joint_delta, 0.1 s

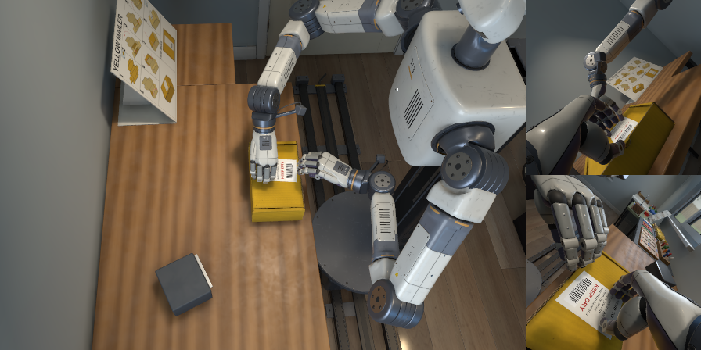R joints 52 35 -75 103 77 -55 -32, 441 -21 91, 0 1 -100, 1 100 1, 45, tips 16 18 124, 21 79 126, 4 77 125, -12 77 122, -28 80 109. L joints 30 39 -105 129 121 69 -96, 327 -2 113, 60 -27 -75, -60 46 -65, 30, tips 15 -23 124, 21 -68 125, 4 -68 125, -12 -69 121, -28 -71 110. Torso joints 760. Camera 568 620 1256, -8 -47 -88, -100 8 5

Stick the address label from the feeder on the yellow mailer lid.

R496498497489501503489499t497500500i501501500m500500500r500501500l500500500 L519634475532433440604498t500499500i500500500m499500500r500500500l500501500 T499
